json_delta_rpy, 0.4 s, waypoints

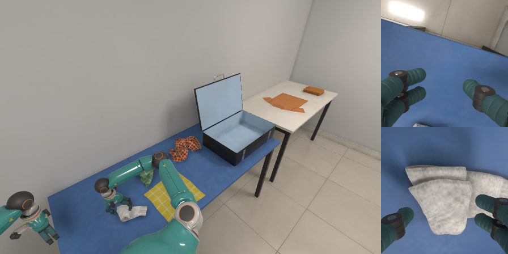R 476 -60 56, -6 -16 -98, -39 -90 17, 68, tips 0 -43 145, 12 42 146, -12 41 146. L 462 232 202, 0 0 -100, 97 24 0, 40, tips 0 29 146, 12 -28 146, -12 -28 146. Base. Camera -232 22 1011, 63 -53 -56, -65 -76 -1

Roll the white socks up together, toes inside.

{"right": {"position": {"x": -4.7, "y": -8.3, "z": -11.0}, "rotation": {"roll": -4.6, "pitch": 2.2, "yaw": 2.4}, "thumb": {"thumb_x": 0.0, "thumb_y": -0.3, "thumb_z": 0.0}, "index": {"index_x": 0.0, "index_y": 0.4, "index_z": 0.0}, "middle": {"middle_x": 0.0, "middle_y": 0.4, "middle_z": 0.0}}, "left": {"position": {"x": 0.4, "y": -0.3, "z": 1.2}, "rotation": {"roll": -0.1, "pitch": -0.1, "yaw": 0.0}, "thumb": {"thumb_x": 0.0, "thumb_y": 0.3, "thumb_z": -0.1}, "index": {"index_x": 0.0, "index_y": -0.3, "index_z": -0.1}, "middle": {"middle_x": 0.0, "middle_y": -0.4, "middle_z": -0.1}}, "base": {"forward": 0.0, "left": -0.1, "turn_left": 0.0}}
